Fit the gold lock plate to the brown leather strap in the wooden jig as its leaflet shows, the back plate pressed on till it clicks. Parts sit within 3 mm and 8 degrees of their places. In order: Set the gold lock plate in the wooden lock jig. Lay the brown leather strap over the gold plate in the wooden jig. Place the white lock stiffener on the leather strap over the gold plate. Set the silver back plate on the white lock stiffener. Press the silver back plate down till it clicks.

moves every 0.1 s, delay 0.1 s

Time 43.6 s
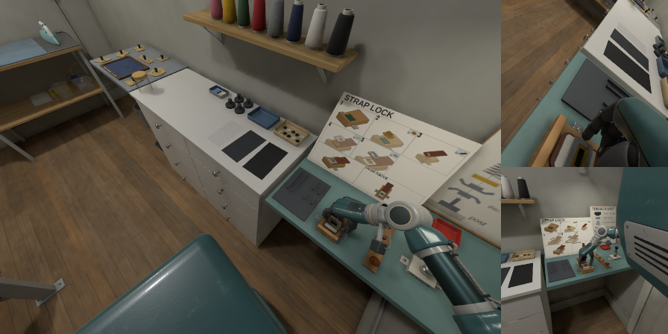C552 R572654311499600501426498567032t515514624i515579625m507544572r490541562l479539557e599600216

R499492500t500503500i500497500m500500502r500500504l500500502
R499491500500499500500t500509500i500492500
R499493499t500502500i500498500
Rt501508499i501493499m500500499r500500499l501500499
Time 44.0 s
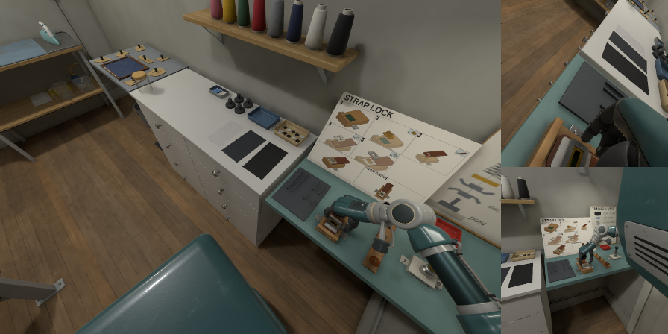C552 R572651311499600501426498567025t515519624i515574625m507544574r490541565l478539559e599599216

Rt500503500i500496500m499500500r500500501l501500500
Rt500503500i500496500
Rt499503500i499497500m500500501r500500501
Rt500504500i500496500
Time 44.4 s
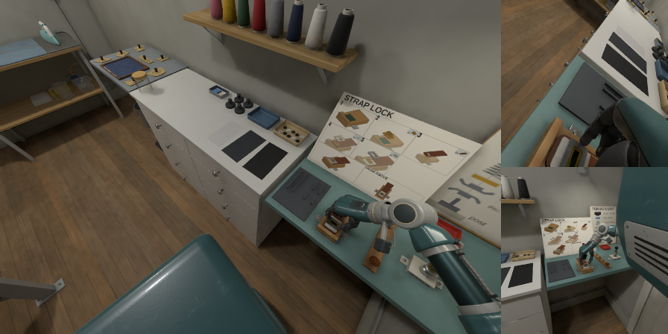C552 R572651311499600501426498567019t515523624i515570625m506543574r490541566l479539559e600598216

Ri500496500
Rt500501500i500499500
Rt500506499i500494499m500500498r500500499l500500499
Rt500501500i500499500m499500500r500499500l500500501
Rt500504499i500496499m500500499l500499500
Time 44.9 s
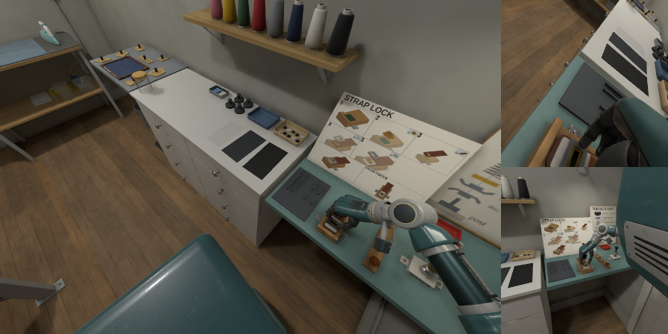C552 R572651311499600501426498567013t515527624i515566625m506543574r490541566l479539559e600598216

Rt500509498i501491498m500500498r500500497l500500498
R499501500t500501500i500499500m500500501r500501500l500499500
R499503500t500496501i499504501l500500501
R498506500r500500502
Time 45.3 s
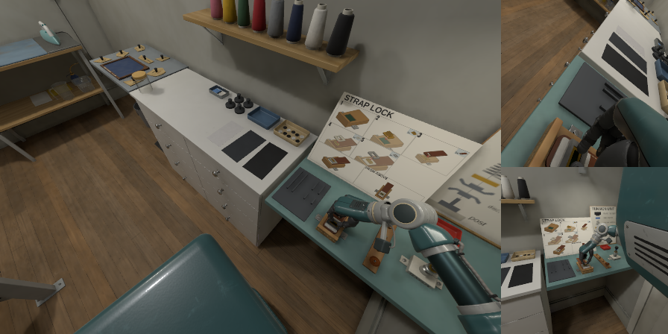C552 R572651311499600501426498567003t515534623i516559624m506543572r490540564l479539558e600599216

R498508500
R499511500t500497501i500503501
R499513500500500500500
R499514499t499497501i499505501
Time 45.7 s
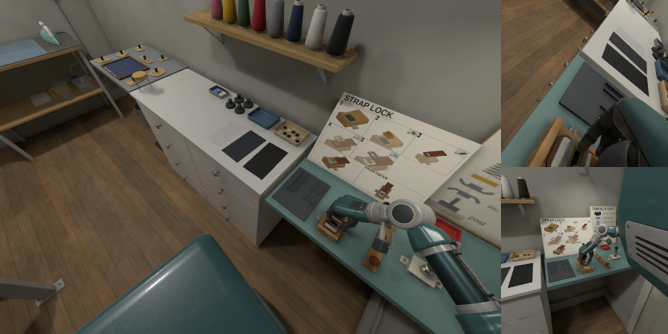C552 R572652312499600502426498567008t515529624i515563624m506543574r490540566l479539560e599599217

R499515499
Ri499505501
Rt498496502i498506501
hold
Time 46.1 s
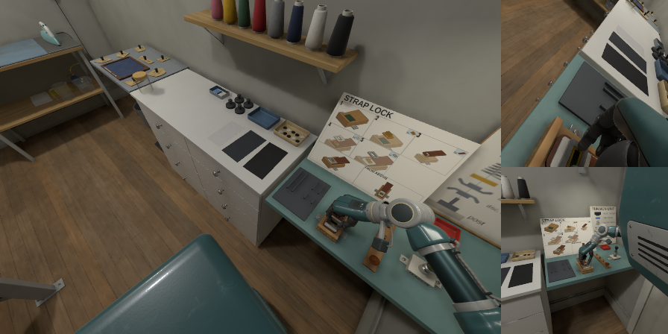C552 R573652313499600502426498567009t516529624i516563625m506543575r490540566l479539560e600599218

Ri498507501
R499516498t497495501
R499511498t497493501i499507501
R499503498t496492501i499507501
